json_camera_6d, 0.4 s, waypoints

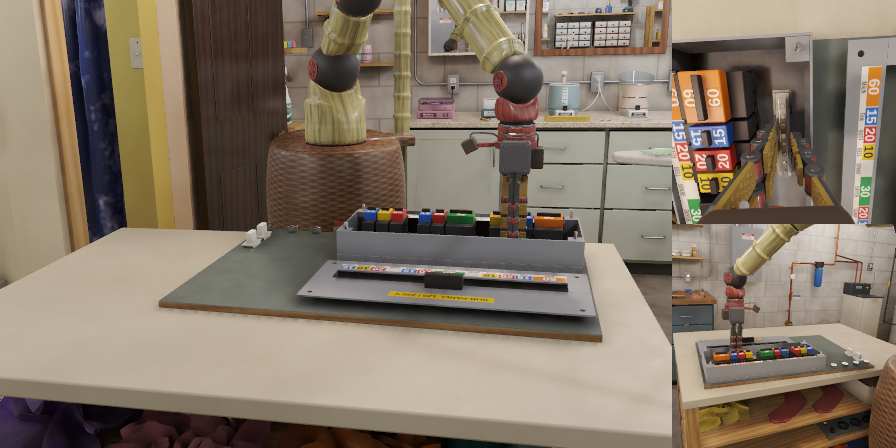R 318 23 1262, 3 96 26, -27 26 -93, 18. Camera 410, -3 -97 -25
{"arm": {"position": [0.318, 0.023, 1.262], "rotation": [0.963, 0.039, -0.265, -0.266, 0.261, -0.928], "gripper": 0.018}}

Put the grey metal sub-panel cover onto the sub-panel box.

{"arm": {"position": [0.303, -0.025, 1.236], "rotation": [0.963, 0.039, -0.265, -0.266, 0.262, -0.928], "gripper": 0.028}}
